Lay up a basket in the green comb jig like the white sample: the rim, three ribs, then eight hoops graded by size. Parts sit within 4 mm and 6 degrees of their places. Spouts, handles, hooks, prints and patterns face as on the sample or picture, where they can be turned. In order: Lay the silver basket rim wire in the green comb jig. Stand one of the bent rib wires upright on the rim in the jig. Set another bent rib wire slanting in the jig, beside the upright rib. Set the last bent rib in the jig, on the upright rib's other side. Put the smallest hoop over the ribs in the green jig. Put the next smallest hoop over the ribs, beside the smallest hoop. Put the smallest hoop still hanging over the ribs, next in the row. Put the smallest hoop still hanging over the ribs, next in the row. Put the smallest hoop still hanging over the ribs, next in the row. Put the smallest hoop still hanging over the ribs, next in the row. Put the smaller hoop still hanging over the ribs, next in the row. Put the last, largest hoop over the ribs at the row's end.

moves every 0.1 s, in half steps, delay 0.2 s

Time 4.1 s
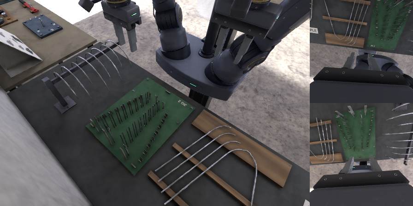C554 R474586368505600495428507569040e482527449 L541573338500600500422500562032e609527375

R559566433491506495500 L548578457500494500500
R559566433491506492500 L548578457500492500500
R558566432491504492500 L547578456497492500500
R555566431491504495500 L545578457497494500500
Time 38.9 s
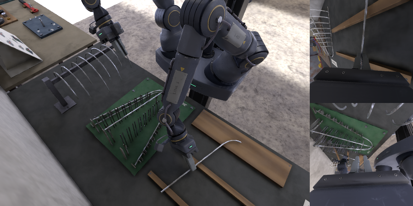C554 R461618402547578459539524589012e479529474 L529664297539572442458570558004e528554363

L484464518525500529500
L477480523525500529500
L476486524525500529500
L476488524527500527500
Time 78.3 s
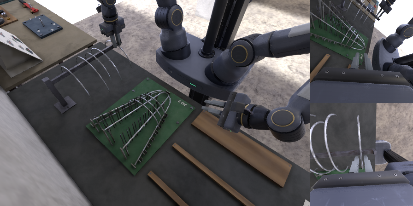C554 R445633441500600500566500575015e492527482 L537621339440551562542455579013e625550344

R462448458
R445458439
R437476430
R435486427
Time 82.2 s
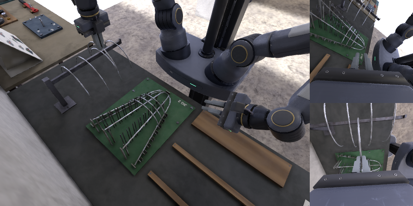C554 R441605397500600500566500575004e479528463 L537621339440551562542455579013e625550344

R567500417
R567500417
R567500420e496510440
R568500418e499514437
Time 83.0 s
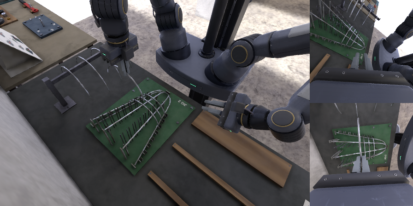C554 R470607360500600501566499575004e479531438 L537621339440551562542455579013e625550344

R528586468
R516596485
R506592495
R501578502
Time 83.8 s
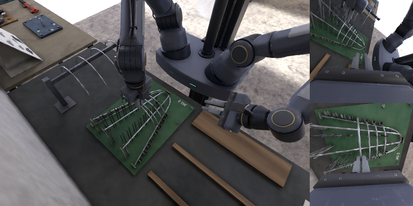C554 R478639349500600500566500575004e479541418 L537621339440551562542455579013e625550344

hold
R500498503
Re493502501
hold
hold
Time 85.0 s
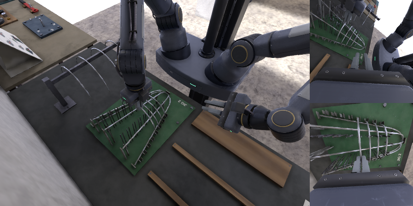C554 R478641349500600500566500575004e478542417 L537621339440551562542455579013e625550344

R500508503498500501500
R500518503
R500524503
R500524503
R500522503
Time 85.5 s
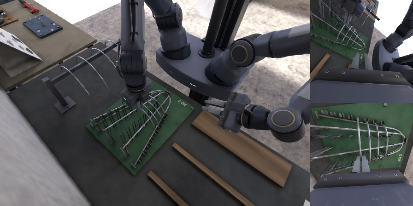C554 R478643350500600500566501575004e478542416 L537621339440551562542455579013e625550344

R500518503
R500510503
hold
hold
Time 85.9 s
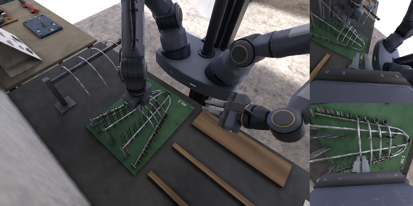C554 R478648350500600500566500575004e478544414 L537621339440551562542455579013e625550344

R500498503
R500498503499500498511
hold
hold
hold
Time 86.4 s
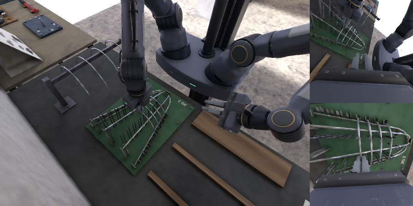C554 R478648350500600500566501575004e477544414 L538621339440551562542455579013e625550344

R500496503
R500476503
R497454510
R489436531
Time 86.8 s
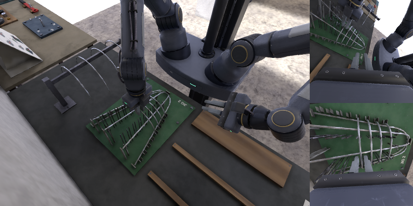C554 R478648350500600499566500575015e477544414 L537621339440551562542455579013e625550344

R480430559
R470444585
R464468600
R462478606
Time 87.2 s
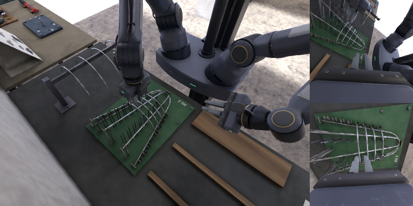C554 R476636356500600499566501575015e478538424 L538621339440551562543455579013e625550344

R461478609501500502500
R463478608
R460478608
R460480608
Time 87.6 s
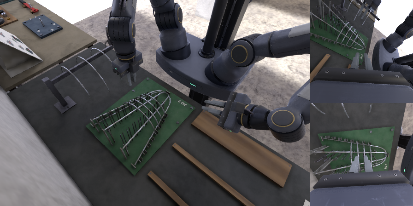C554 R469631374500600499566501575015e477530444 L537621339440551562543455579013e625550344

R460478611
R462478606
R460478608
R463480605
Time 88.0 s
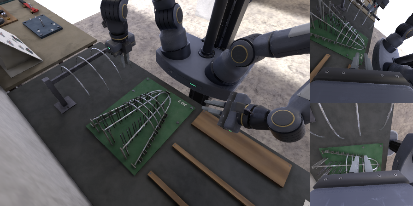C554 R460626400500600499566501575015e481527464 L537621339440551562543455579013e625550344

R461478609
R463480605
R463486602
R470504587
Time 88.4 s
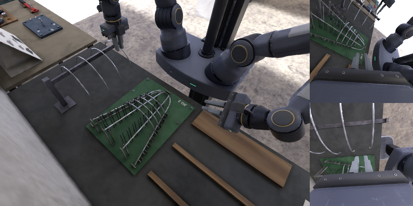C554 R452621422500600499566501575015e490527481 L537621339440551562543455579013e625550344

R479524560
R489532531
R496530514
R500518503
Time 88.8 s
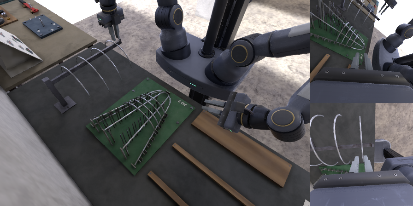C554 R445622440500600499566501575015e496527487 L537621339440551562542455579013e625550344

hold
hold
hold
hold
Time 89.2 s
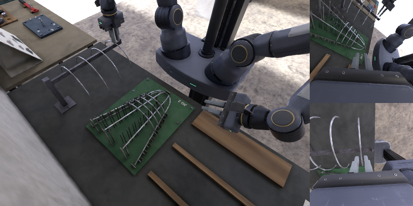C554 R445626441500600500566500575015e495527486 L537621339440551562542455579013e625550344

R500512503
R500526503502500499500
R501532502
R501528502
hold
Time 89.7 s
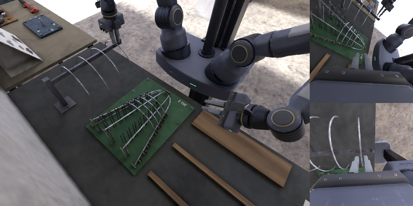C554 R444628442500600500566501575015e494527484 L537621339440551562542455579013e625550344

R500504503
R501500502
R501500502
hold
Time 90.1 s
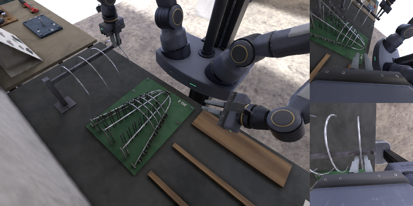C554 R444633442500600500566499575015e491527482 L537621339440551562542455579013e625550344

hold
R501498502500500500485
hold
hold
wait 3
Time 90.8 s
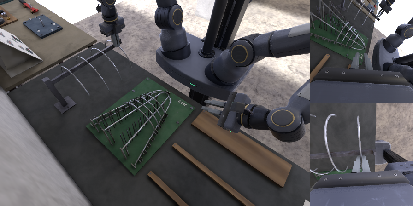C554 R444633441500600500566499575005e491527482 L537621339440551562542455579013e625550344

R501488502
R501466502
R511442494
R524422481
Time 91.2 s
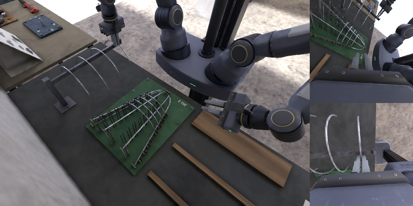C554 R444631441500600500566499575004e492527482 L537621339440551562542455579013e625550344

R538412468
R548410455
R550426440
R546442423
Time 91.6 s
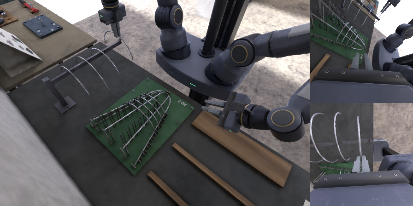C554 R449617437500600500566500575004e498528490 L537621339440551562542455579013e625550344

R538464409
R530480395
R523494390
R522500391
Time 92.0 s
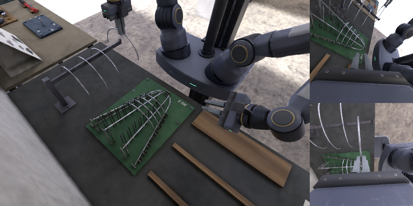C554 R459603419500600501566499575004e495528488 L537621339440551561542455579013e625550344

R522500391
R522500389
R520500390
R520500393
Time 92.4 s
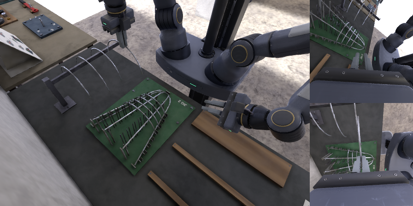C554 R463603395500600501566499575004e484526471 L537621339440552561542455579013e625550344

R520498393
R518500394
R518508394498500501500
R519520398
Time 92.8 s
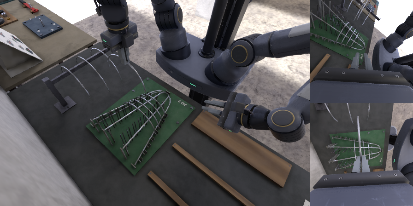C554 R468603371501600501566499575004e478529450 L537621339440552561542455579013e625550344

R518540407e491540408
R514566423
R509588447
R505600471
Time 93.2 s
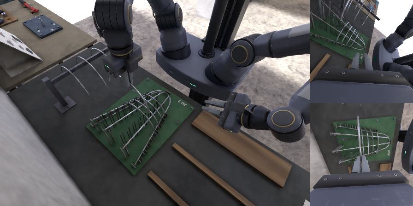C554 R472610350500600501566499575004e477536429 L538621339440551561542455579013e625550344

R501598492
R498584501
R498562504
R498544504
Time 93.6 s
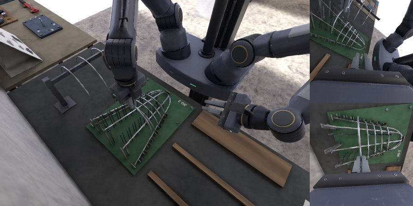C554 R473630343500600501566500575004e475543417 L537621339440551562542455579013e625550344

R501524504
R500508503
hold
hold
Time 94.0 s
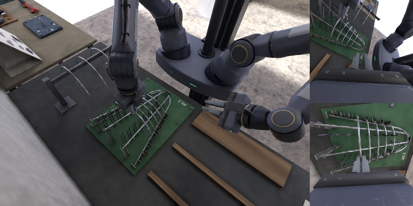C554 R473639343500600500566500575004e474546414 L537621339440551562542455579013e625550344

hold
R500508503497500500500
R500518503
R500524503
R500524503
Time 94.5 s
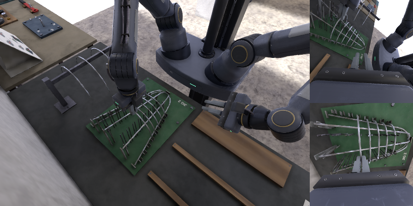C554 R473640343500600499566501575004e474546414 L538621339440551562542455579013e625550344

R500522503
R500518503
R500510503
hold
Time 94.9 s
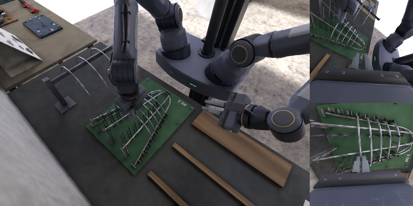C554 R473645343500600499566500575004e474548412 L537621339440551562542455579013e625550344

hold
R501500504500500500511
hold
hold
hold
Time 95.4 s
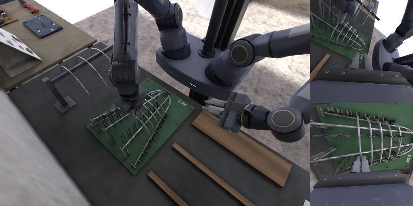C554 R473646343500600499566501575004e474548412 L537621339440551562542455579013e625550344

R500496503e492504503
R500478503
R494458505
R481438515
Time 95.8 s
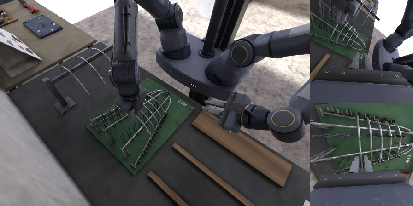C554 R473646344500600499566500575015e473548412 L537621339440551562543455579013e625550344

R463434527
R439446543
R422466553
R412476559
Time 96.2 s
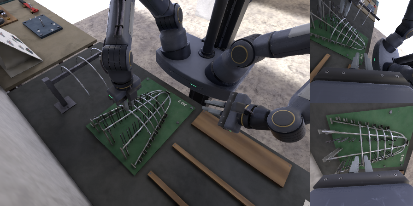C554 R467633347500600499566501575015e472544418 L538621339440551562543455579013e625550344

R413480558
R412480559
R416480558e473498544
R413478561
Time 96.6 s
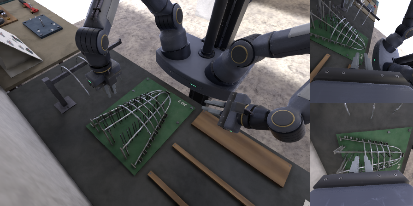C554 R449629359500600499566501575015e468541429 L537621339440551562542455579013e625550344

R413480558
R413480558
R413480558
R414480559
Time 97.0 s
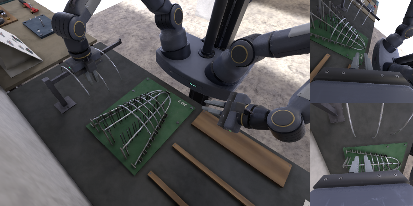C554 R433625370500600499566500575015e463541438 L537621339440551562542455579013e625550344

R416482558
R416484558
R422490553
R438510541
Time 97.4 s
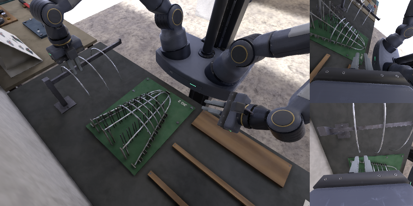C554 R412620383500600499566500575015e459542444 L537621339440551562542455579013e625550344

R458528528
R480532516
R493526508e487512503
R502516503
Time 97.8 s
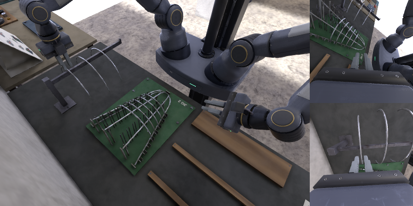C554 R400624391500600499566500575015e454546445 L537621339440551562542455579013e625550344

hold
hold
hold
hold
hold
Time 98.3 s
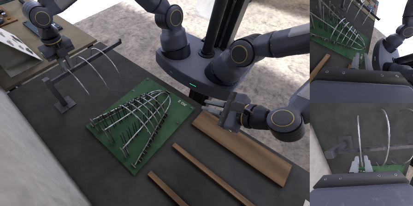C554 R400626391500600500566500575015e453547446 L537621339440551562542455579013e625550344

R500498500
hold
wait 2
R501512502
R500526500
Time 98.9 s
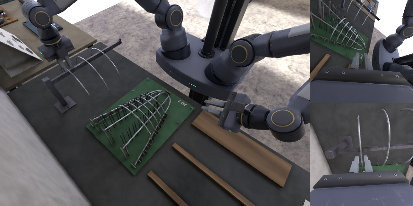C554 R400626391500600500566500575015e453547446 L537621339440551562542455579013e625550344

R500532500
R501526502
R502516503
hold
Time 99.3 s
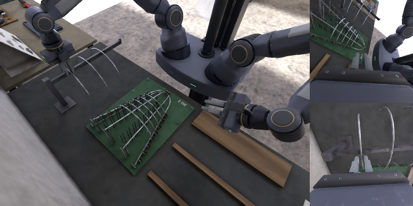C554 R400631390500600500566500575015e452548445 L537621339440551562542455579013e625550344

R501498502
hold
R501498502500500500485
hold
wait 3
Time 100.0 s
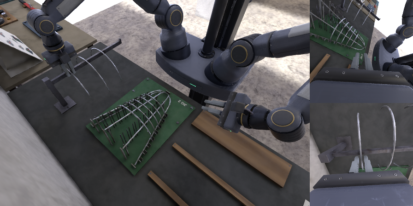C554 R400633391500600500566500575015e451549444 L537621339440551562542455579013e625550344

hold
R501496502
R501478502
R503454498
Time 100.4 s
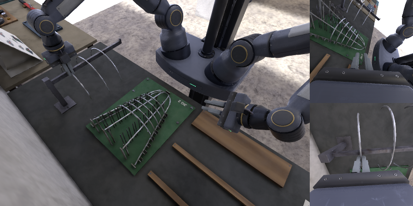C554 R400633391500600500566500575004e451549444 L537621339440551562542455579013e625550344

R514430489
R528414478
R541410468
R552416459
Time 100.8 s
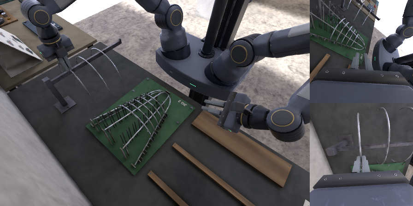C554 R402622389500600499566500575004e453546445 L537621339440551562542455579013e625550344

R561428452
R568442447
R577460439
R581478439
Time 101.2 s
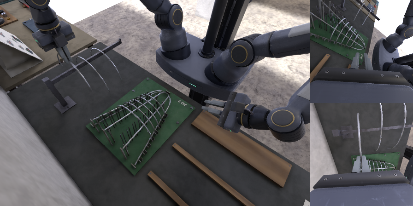C554 R413606379500600500566500575004e460542442 L537621339440551562542455579013e625550344

R586492438e518498471
R589496438500500500500e515500468
R589498438
R587498436
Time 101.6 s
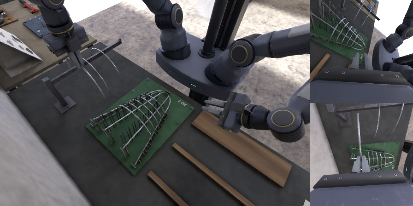C554 R428601367500600500566500575004e465540437 L537621339440551562542455579013e625550344

R587502436
R586504438
R583516440
R580532443
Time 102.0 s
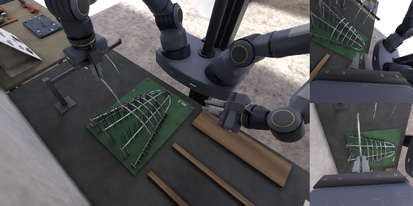C554 R449602351500600500566500575004e470540428 L537621339440551562542455579013e625550344

R564558455
R550580466
R531594481
R515596493e487528474
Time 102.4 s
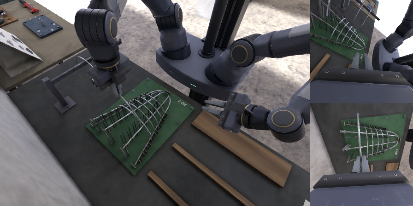C554 R465611339500600500566500575004e475543418 L538621339440551562542455579013e625550344

R504588499e484526480
R500572503e486522483
R500546503
R501530504
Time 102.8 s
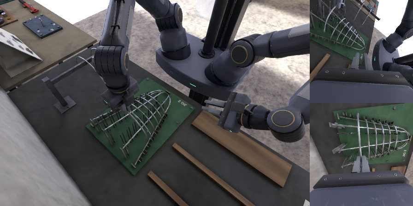C554 R468631337500600500566500575004e474548412 L537621339440551562542455579013e625550344

R498514504500500500500
hold
hold
hold
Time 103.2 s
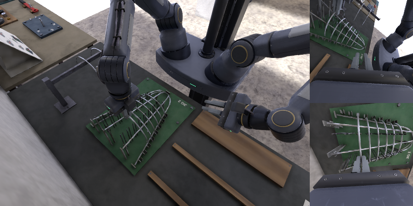C554 R468637337500600500566500575004e473550411 L538621339440551562542455579013e625550344

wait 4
R500506503498500501500
R500516503496500501500
R501524504
R500524503
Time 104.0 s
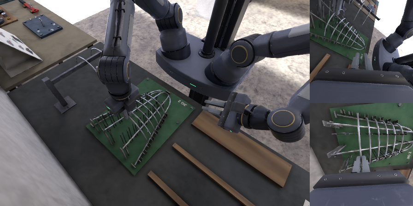C554 R468638337500600499566501575004e473550411 L537621339440551562542455579013e625550344

R500522503
R500518503
R500510503
R500502503
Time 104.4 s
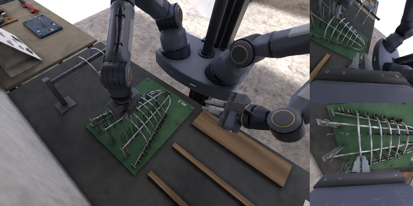C554 R468643337500600498566502575004e472551410 L537621339440551562542455579013e625550344

hold
hold
R500498503500500500511
hold
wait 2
